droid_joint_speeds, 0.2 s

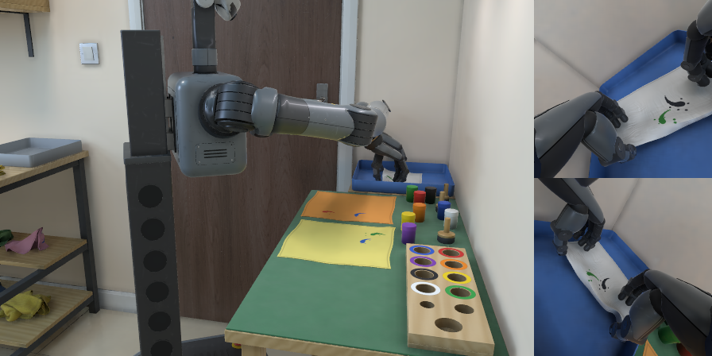R joints 77 21 -67 66 -138 74 -107, 648 82 795, 3 3 -100, 99 -16 2, 42, tips 17 18 124, 26 76 125, 6 76 125, -15 76 121. L joints 49 42 -39 76 50 -59 14, 738 227 793, 3 3 -100, -95 32 -1, 41, tips 17 -18 124, 26 -76 125, 6 -76 125, -15 -76 121. Torso joints 530. Base. Camera -150 -1302 1220, 26 93 -26, 96 -27 -1

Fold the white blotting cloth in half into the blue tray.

[-0.02, -0.02, -0.03, -0.04, -0.02, -0.04, 0.01, 0.56, 0.000, 0.000, 0.000, 0.000, 0.000, 0.000, 0.000, 0.000, 0.000, 0.000, 0.000, 0.000, -0.01, -0.03, -0.01, -0.05, 0.02, 0.04, -0.05, 0.56, 0.000, 0.000, 0.000, 0.000, 0.000, 0.000, 0.000, 0.000, 0.000, 0.000, 0.000, 0.000, 0.000, 0.000, 0.000, 0.00]
